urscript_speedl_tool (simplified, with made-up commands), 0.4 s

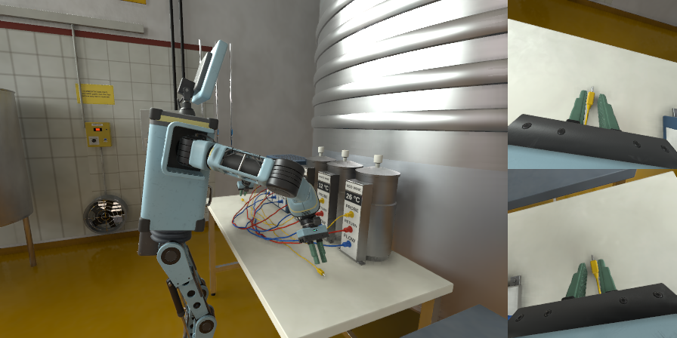R 252 495 821, 21 82 -53, -93 0 -37, 21. L -76 493 1677, -20 82 53, 93 0 36, 21. Base. Camera 546, 0 18 98, 100 -1 0

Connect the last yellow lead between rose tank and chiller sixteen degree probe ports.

right: speedl(in_tool([-0.042, 0.001, 0.057, 0.01, 0.00, -0.02]), a=5)
right: rq_move(206)
left: speedl(in_tool([-0.046, 0.000, 0.057, -0.01, 0.02, 0.02]), a=5)
left: rq_move(206)
set_base([0.000, 0.000, 0.000])
